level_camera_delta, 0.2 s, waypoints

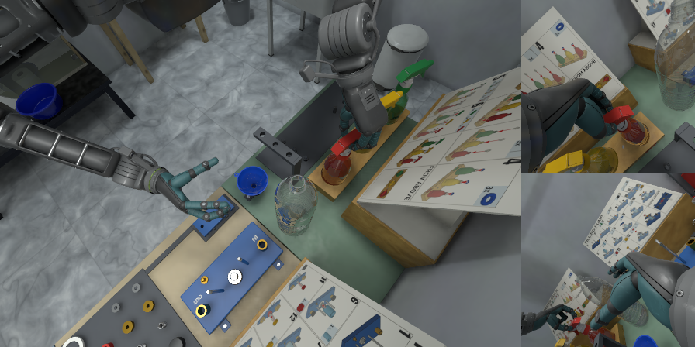R -138 479 198, 96 -4 27, 27 0 -96, 95, tips 15 -8 124, 21 101 126, 4 102 125, -13 102 121. L 161 491 302, -2 100 5, -57 -5 82, 18, tips 15 -29 124, 24 -62 125, 7 -62 125, -10 -42 56. Base. Camera 710, -8 91 41, 100 9 0

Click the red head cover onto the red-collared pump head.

R500500500t500499500m500500500 L500507500500500500484t505458478i497521491m498522488r500500500 B500500500
